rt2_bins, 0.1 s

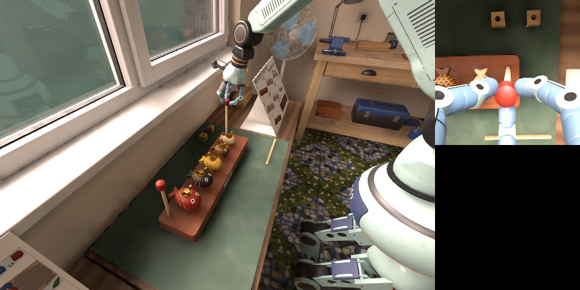R 552 -183 228, 26 0 -97, -53 -84 -14, 20, tips 0 -19 146, 15 8 146, -16 9 146. Base. Camera 297 513 592, 31 -72 -63, -92 -39 -1

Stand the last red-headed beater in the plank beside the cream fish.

0 128 128 125 128 128 128 246 128 128 128 128 128 128 128 128 128 128 128 128
